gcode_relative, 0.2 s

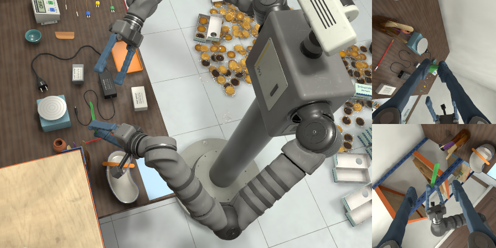R 596 -88 323, 50 78 -38, -61 1 -79, 80. L 652 86 305, 60 -60 -53, 40 -35 85, 17. Camera 648 573 1330, -23 -41 -89, -97 20 16

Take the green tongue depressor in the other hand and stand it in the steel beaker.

T2 G91 G1 X8.8 Y-2.7 Z0.7 A6.9 B-3.8 C-3.2 S12.1
